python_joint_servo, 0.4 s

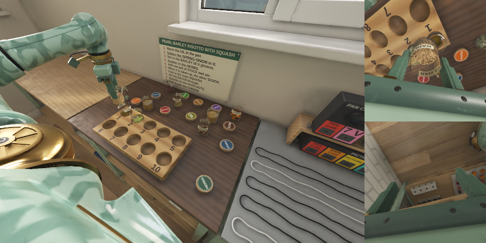R joints 57 115 -128 102 117 -14 -37, 29 -605 729, 0 -1 -100, -1 100 -1, 110. L joints 81 101 -63 103 135 -119 6, 345 569 1005, 1 1 -100, 60 80 1, 55. Torso joints 274. Base. Head 40 45. Camera 154 52 1311, 54 45 -71, 64 -77 0
right.servo_j([0.999, 2.008, -2.236, 1.775, 2.048, -0.240, -0.646])
right.gripper.move(0.110)
left.servo_j([1.419, 1.761, -1.107, 1.790, 2.357, -2.078, 0.111])
left.gripper.move(0.055)
torso.move(0.274)
base.move(0.000, 0.000, 0.000)
head.move(0.699, 0.787)

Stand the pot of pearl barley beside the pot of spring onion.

right.servo_j([1.000, 2.008, -2.237, 1.775, 2.049, -0.241, -0.647])
left.servo_j([1.345, 1.620, -1.041, 1.999, 2.331, -2.055, 0.437])
left.gripper.move(0.040)
